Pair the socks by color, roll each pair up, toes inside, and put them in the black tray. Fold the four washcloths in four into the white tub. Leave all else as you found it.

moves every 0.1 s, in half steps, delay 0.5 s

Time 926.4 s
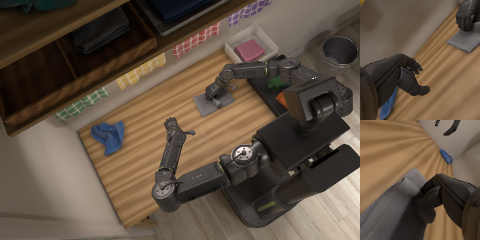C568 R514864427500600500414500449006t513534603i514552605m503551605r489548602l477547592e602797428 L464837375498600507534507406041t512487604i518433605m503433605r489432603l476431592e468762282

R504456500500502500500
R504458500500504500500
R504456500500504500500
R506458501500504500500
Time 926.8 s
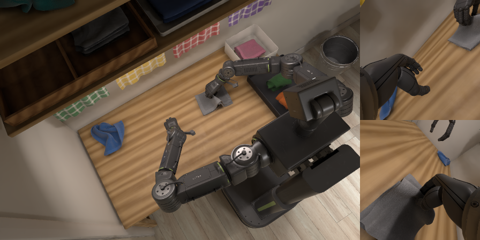C568 R514856427500600500414500449005t513534603i513552605m503551605r489548602l477547592e603794431 L464837375498600507534507406041t512487604i518433605m503433605r489432603l476431592e468762282

R506458501500506500500
R508456503500506500500m501490496
R508458503498506500500
R509458505498506500500
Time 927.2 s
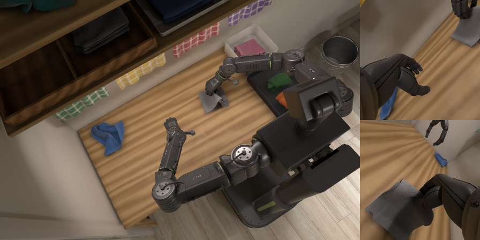C568 R514849428500600500413500450005t513534603i513552605m503551605r489547603l476546592e605790433 L464837375498600507534507406041t512487604i518433605m503433605r489432603l476431592e468762282

R510460503500506500500t504527485e511476511
R510464503e511476511
R510472503500504500500
R508478503
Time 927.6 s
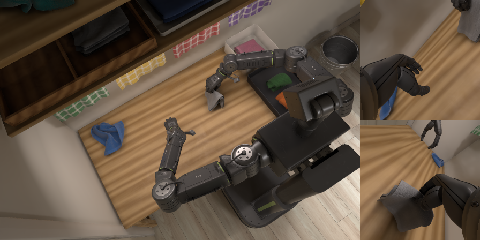C568 R514842428500600500412500453005t513533603i514552605m503551605r489547603l476546592e607787435 L464837375498600507534507406041t512487604i518433605m503433605r489432603l476431592e468762282

R506486501
hold
hold
hold
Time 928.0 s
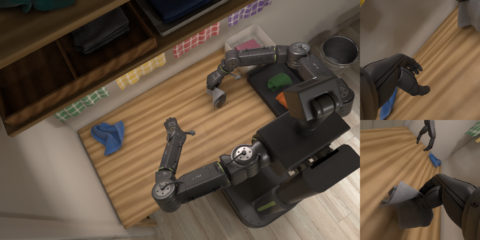C568 R516835429500600500410500456005t513533603i514552605m504551605r489547603l476546592e609783438 L464837375498600507534507406041t512487604i518433605m503433605r489432603l476431592e468762282

hold
hold
hold
hold
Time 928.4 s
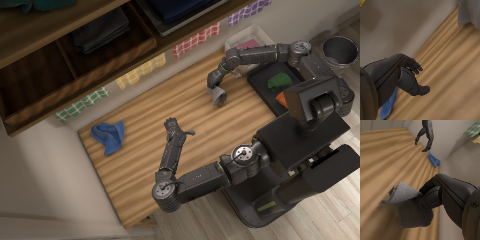C568 R516833429500600500410500456005t513533603i514552605m504551605r489547603l476546592e610782438 L464837375498600507534507406041t512487604i518433605m503433605r489432603l476431592e468762282

hold
hold
hold
hold
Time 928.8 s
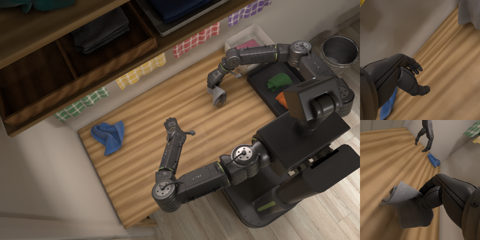C568 R516833429500600500410500456005t513533603i514552605m504551605r489547603l476546592e610782438 L464837375498600507534507406041t512487604i518433605m503433605r489432603l476431592e468762282

hold
hold
R509488505500508500500
R519476512500514500500
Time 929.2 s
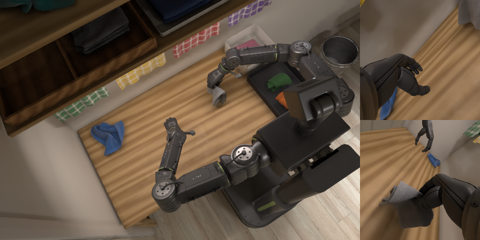C568 R516833429500600500410500456005t513533603i514552605m504551605r489547603l476546592e610782438 L464837375498600507534507406041t512487604i518433605m503433605r489432603l476431592e468762282

R530462522500522502500
R537456529500528502500
R540454531500532500500
R542456533500532500500
R540462533500532500500m500489495
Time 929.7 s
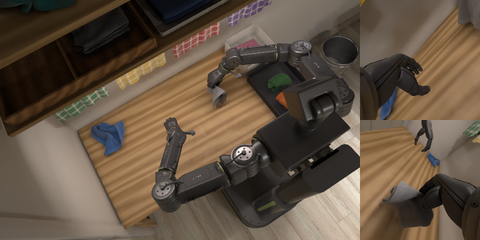C568 R517832430500600500409500458005t513533603i514552605m504551605r489547603l476546592e610781439 L464837375498600507534507406041t512487604i518433605m503433605r489432603l476431592e468762282

R540468533500534500500
R540470531500534500500
R538472531500534500500
R539474529500532500500
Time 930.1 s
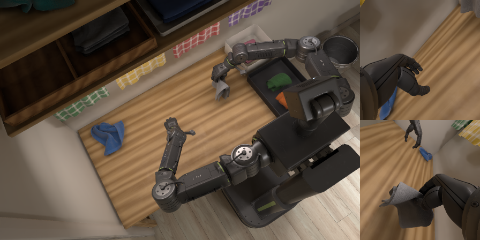C568 R522825435500600500403500474006t512533603i514552605m504551605r489547603l476546592e617778441 L464837375498600507534507406041t512487604i518433605m503433605r489432603l476431592e468762282

R539476529500532500500e534480502
R538478531500532500500
R538478531500534500500
R538480531500534500500
